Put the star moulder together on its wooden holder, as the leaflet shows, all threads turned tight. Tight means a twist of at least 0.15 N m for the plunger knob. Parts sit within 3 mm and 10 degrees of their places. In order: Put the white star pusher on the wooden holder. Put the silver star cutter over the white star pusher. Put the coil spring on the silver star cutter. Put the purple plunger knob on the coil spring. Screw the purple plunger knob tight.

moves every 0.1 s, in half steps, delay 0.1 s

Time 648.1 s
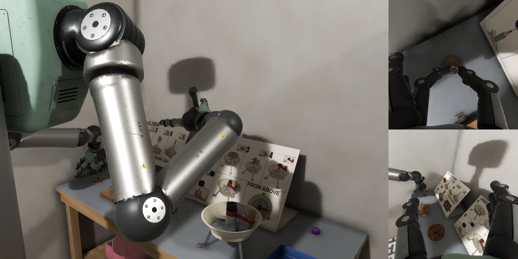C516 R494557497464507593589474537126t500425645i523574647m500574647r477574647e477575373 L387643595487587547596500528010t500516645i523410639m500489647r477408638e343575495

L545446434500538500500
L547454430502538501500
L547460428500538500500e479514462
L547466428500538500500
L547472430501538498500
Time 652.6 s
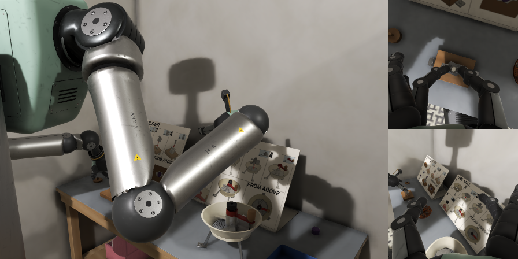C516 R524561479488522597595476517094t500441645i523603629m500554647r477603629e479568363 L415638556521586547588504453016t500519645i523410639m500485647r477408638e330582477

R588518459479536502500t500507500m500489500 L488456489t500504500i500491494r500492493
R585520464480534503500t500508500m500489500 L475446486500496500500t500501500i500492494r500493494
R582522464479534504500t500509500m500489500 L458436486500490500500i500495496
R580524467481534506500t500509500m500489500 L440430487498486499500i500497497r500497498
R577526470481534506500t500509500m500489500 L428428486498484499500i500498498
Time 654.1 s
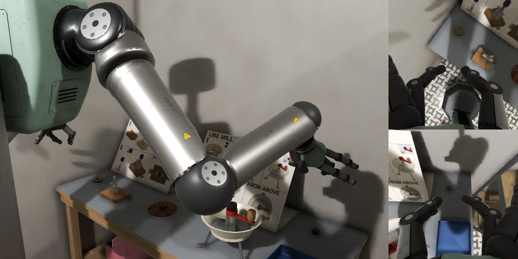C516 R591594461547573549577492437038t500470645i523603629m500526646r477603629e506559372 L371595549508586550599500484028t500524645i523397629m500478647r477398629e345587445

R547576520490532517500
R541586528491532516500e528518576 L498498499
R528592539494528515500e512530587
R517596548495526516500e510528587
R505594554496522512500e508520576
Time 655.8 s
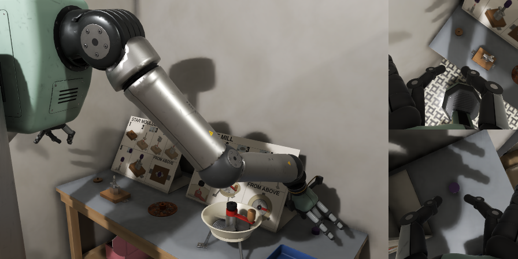C516 R598644485543587524549500413040t500470645i523603629m500528646r477603629e513567411 L371595549508586550599500484028t500524645i523397629m500478647r477398629e344587445

R496494499
hold
hold
hold
R512508504
R526520509
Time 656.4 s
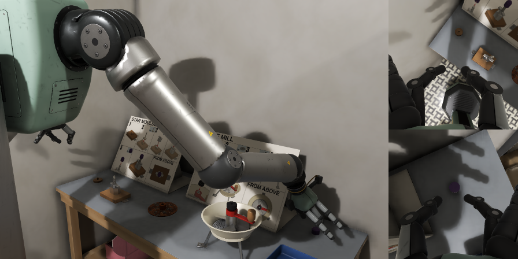C516 R598644485543587524549500413040t500470645i523603629m500528646r477603629e513567412 L371595549508586550599500484028t500524645i523397629m500478647r477398629e344587445

R526532509
R520540507
R511536506
R505524504
R500510500
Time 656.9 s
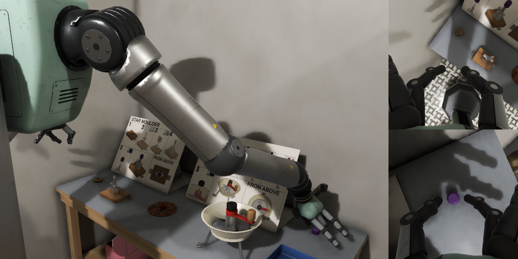C516 R604654487543587524549500413040t500470645i523603629m500528646r477603629e516564424 L371595549508586550599500484028t500524645i523397629m500478647r477398629e344587445

hold
R497498498
hold
Rt500502500m500499500
Rt500505500m500496500
Rt500505500
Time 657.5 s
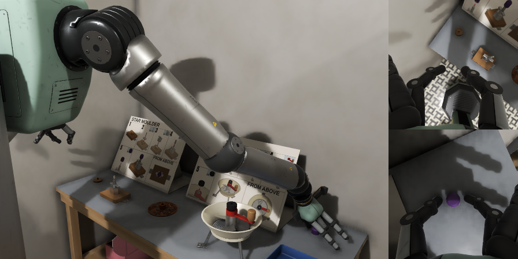C516 R604655487543587524549500413039t500471645i523603629m500527646r477603629e516563424 L371595549508586550599500484028t500524645i523397629m500478647r477398629e344587445

Rt500505500m500496500
Rt500505500m500496500
Rt500505500m500496500
Rt500505500m500496500
Rt500505500m500496500
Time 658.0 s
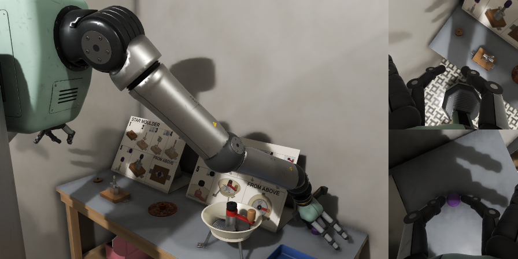C516 R604655487543587525549500413026t500478645i523603629m500521646r477603629e516563424 L371595549508586550599500484028t500524645i523397629m500478647r477398629e344587445

Rt500501500m500499500
Rt500504498i500498502m500495498r500498502
Rt500507497i500494505m500490496r500494505
Rt500509497i500494505m500487496r500494505
Rt500507498i500494505m500490497r500494505
Rt500504499i500494505m500495499r500494505
Rt500503499i500493505m500496499r500493505
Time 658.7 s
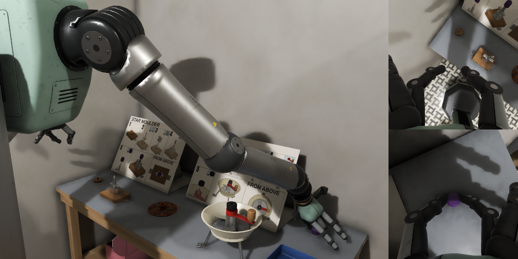C516 R604655487543587524549500413022t500479645i523597634m500519646r477597634e516563424 L371595549508586550599500484028t500524645i523397629m500478647r477398629e344587445

Ri500496503r500496503
Rr500499501
Rt500505499i500498501m500493498r500498501
Rm500492497r500498501 L497498500
Ri500497502r500498502 L497496500498498499500
Rt500507498i500495503m500491497r500494504
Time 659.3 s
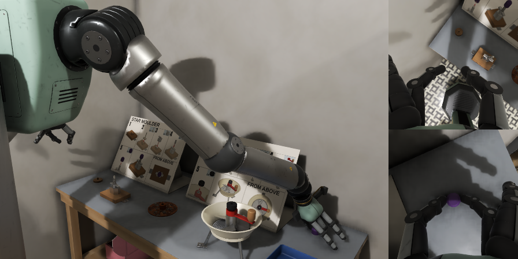C516 R604655487544587524549500413022t500479645i523589639m500520646r477592638e516563424 L371595549508586550599500484028t500524645i523397629m500478647r477398629e345587445

Rt500506498i500495503m500492498 L498496499500500500500
Rt500507498m500491498r500495503 L497498498
Ri500497502m500490497
Rt500508497i500497502m500488496r500495503
Rr500495503
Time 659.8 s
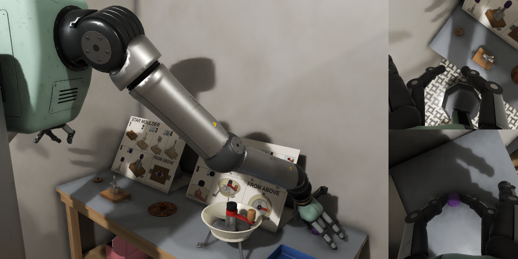C516 R605655487544587524549499413022t500480645i523584643m500520646r477590639e516563424 L371594549508587549599500484028t500524645i523397629m500478647r477398629e345587445

R497488498t500509497i500499500m500487496r500494503
R498470493i500501499
R499446482503500500500t500507498i500500499m500489497r500495503
R499422472t500504499i500499500m500493498r500495502e504500435
R490408467503500500500i500500499r500499501e500498430
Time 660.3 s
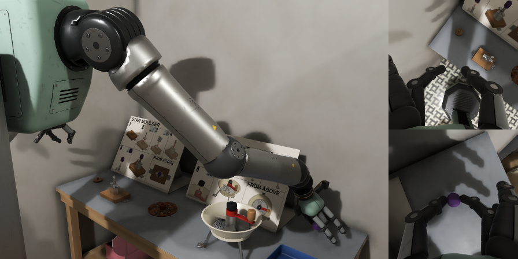C516 R604647485544586525549500413022t500480645i523582643m500520646r477583643e516565418 L371594549508587549599500484028t500524645i523397629m500478647r477398629e345587445

R475400474504498498500t500505499i500501499m500492498r500501499e489506434
R459400482504496498500t500506498i500501500m500491497r500501499e467524450
R442406491505496496500t500507498i500499501m500489497r500498500e446540472
R430416500506494495500t500508497i500497502m500488496r500497501e437544488
R421426508506490495500t500509497i500496502m500487495r500497502e438540496
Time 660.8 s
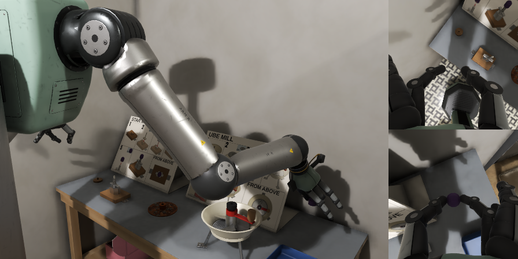C516 R592619481546584530553502415022t500480645i523581644m500519646r477580643e505572402 L370594549508587549599500485028t500524645i523397629m500478647r477398629e345587445

R414436515508488496500e430542513
R406446522507488498500i500498501r500498501e432540521
R402456527507486498500e426538532
R402462531507486498500e421536538
R400468537507486498500
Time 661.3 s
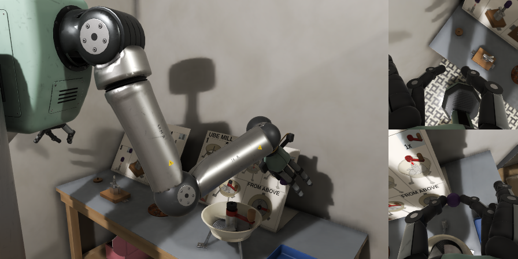C516 R570607486544580540562505421022t500480645i523578645m500519646r477578645e490580404 L371594549508587549599500485028t500524645i523397629m500478647r477398629e345587445

R398472539506486499500
R398478539506486499500
R399482542507486500500e450512510
R400486540506486502500e442510517
R399488542503486502500t500507498i500499500m500490497e434508521 L498498499
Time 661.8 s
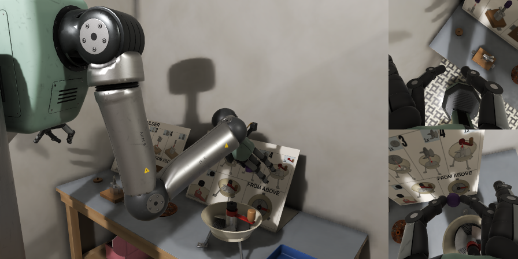C516 R543601497540577550571508430022t500480645i523578645m500519646r477578645e473586410 L370594549508587549599500484028t500524645i523397629m500478647r477398629e345587445

R400490543503486502500m500491497e450504503
R400494543503486502500t500504499i500502499m500495499r500502499e476502482
R400496543502486504500i500506497r500506497e499500472
R403498542502486504500i500508496r500507497e518496469
R402500544500486503500i500507497m500494498r500507497e526496472
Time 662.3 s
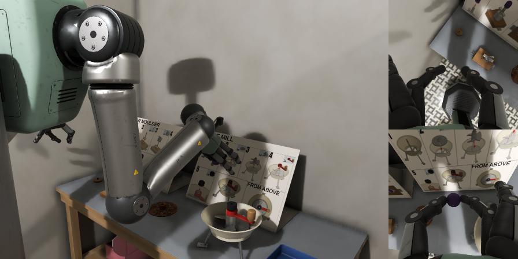C516 R516599509531577556579511440023t500479645i523581644m500520647r477581643e463587408 L370594549508587549599500485028t500524645i523397629m500478647r477398629e345587445

R402502544500486503500i500505498m500493498e538494483
R398504546499486504500i500502499m500494498r500502498e554492495
R401504546498486503500i500501499m500493498r500501499e556490509
R402508544498486503500t500505498m500492497r500499500
R402510544498486503500t500504499i500498501m500493498
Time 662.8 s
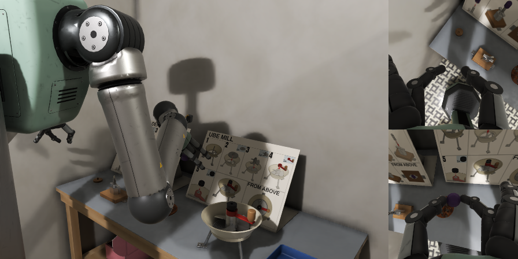C516 R490600522522579557586512450023t500479645i523587641m500520647r477587640e476585404 L370594549508587549599500485028t500524645i523397629m500478647r477398629e345587446

R401510546496486502500i500499500m500494498
R401512546494486501500t500505499m500493498
R401514546494486501500t500504499m500494499
R401516546494486501500t500505498m500493498
R401518546494488498500t500506498i500499501m500491497r500499501
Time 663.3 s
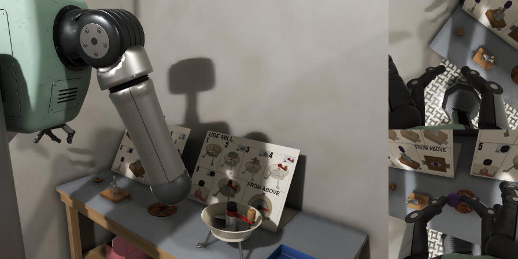C516 R463605534515582556591511460023t500479645i523586641m500520647r477585641e486582420 L370594549508587549599500485028t500524645i523397629m500478647r477398629e345587445

R404520545494488498500t500507498i500496502m500490497r500497502
R405522546494488498500t500507498i500495503m500488496r500495503
R404526545494488498500t500508497i500494503m500487495r500495503
R408528543492488497500r500496502e450490567
R409534542492488497500t500509497i500497502r500497501e442488564
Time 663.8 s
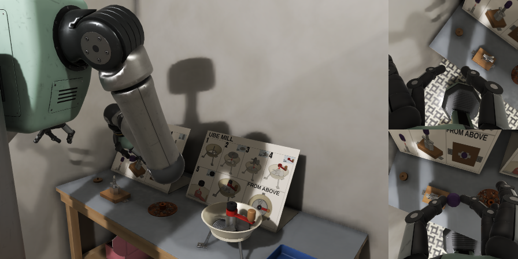C516 R435612549512585551595505470022t500480645i523580644m500519646r477580644e478578446 L370594549508587549599500485028t500524645i523397629m500478647r477398629e345587445

R413540540494490495500i500498501e446482562
R421548536495492494500e448480559
R441550526e453486540
R469546512498498499500
R490530500
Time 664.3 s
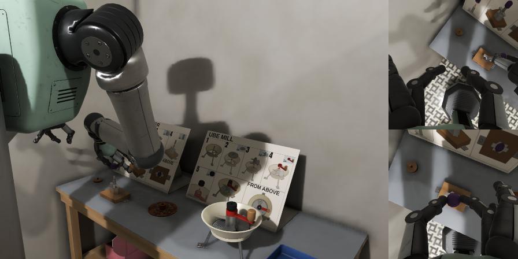C516 R417624557512587548597500475022t500480645i523578645m500519646r477578645e466575458 L370594550508587549599500485028t500524645i523397629m500478647r477398629e345587445

R498512496t500507498m500489497r500499500
Rt500505499i500501500m500493498r500501500
Rt500504499i500505498m500495499r500505498
Ri500506497r500507497
Ri500506496m500494498r500506497
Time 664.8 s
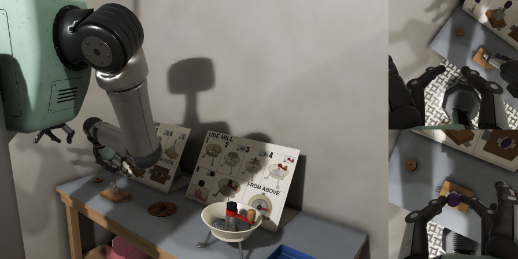C516 R417627557512587548597500476023t500479645i523581644m500520647r477581644e465574458 L370594549508587549599500485028t500524645i523397629m500478647r477398629e345587445

R502498497i500505497r500505497
R504500495
R504500495
R502498497
Ri500501499r500501499
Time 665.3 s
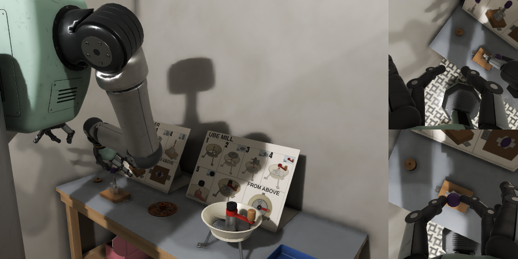C516 R417627557512587548597500476023t500479645i523587641m500520646r477587640e465575458 L370594549508587549599500485028t500524645i523397629m500478647r477398629e345587445

hold
R501500498
R503508500503500500500
R505516504504500501500
R503518502
R501518498
R500516497
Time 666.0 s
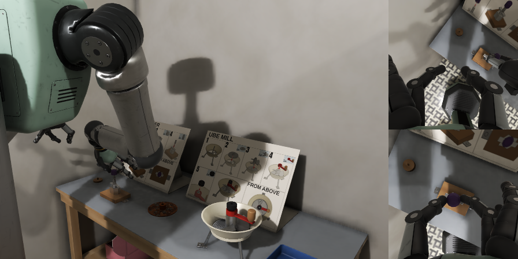C516 R418631558512586549597500476023t500479645i523587640m500520646r477588640e466574458 L370594549508587549599500485028t500524645i523397629m500478647r477398629e345587445

R500512497
R500506497
hold
hold
R501498498500504500500t500503499m500496499
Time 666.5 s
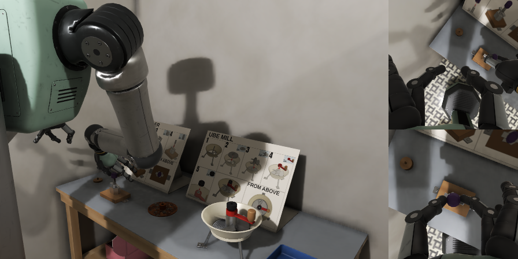C516 R417633558512586549597500476023t500479645i523587640m500520646r477588640e465575458 L370594549508587549599500485028t500524645i523397629m500478647r477398629e345587445

R501500498500506500500t500501500m500498500
R500498497500506500500t500499500m500501500
R500498497
R501500498500496500500t500499500m500501500e496506492
R504498498500482500500t500499500m500501500e500510483
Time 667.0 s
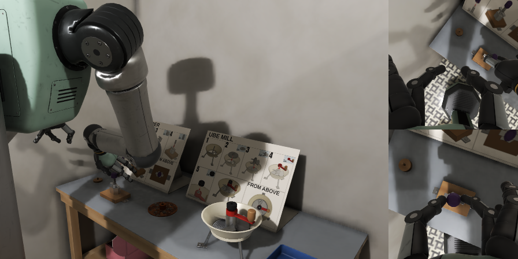C516 R417633558514586549596500472025t500478645i523587640m500521647r477588640e464574459 L370594549508587549599500485028t500524645i523397629m500478647r477398629e345587445

R506498499494456501500t500496500m500503500
R509496502487434500500t500494500i500505497m500505500r500505497
R509498502484426498500i500509495r500509495
R506496502484424495500i500511492r500511492e476490522
R504500501482424494500i500508493r500508494
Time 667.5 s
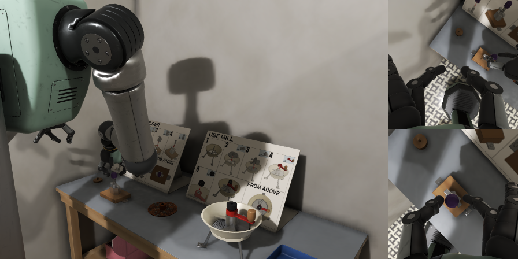C516 R418634558491591541597499523035t500473645i523595635m500526647r477595635e462577454 L370594549508587549599500485028t500524645i523397629m500478647r477398629e345587445

R506498502483422492500i500504496r500504496e487458570
R503498502486422489500i500507494
R503498502487422488500
R500498500488422486500i500504496r500507494
R500496500490424483500i500501499
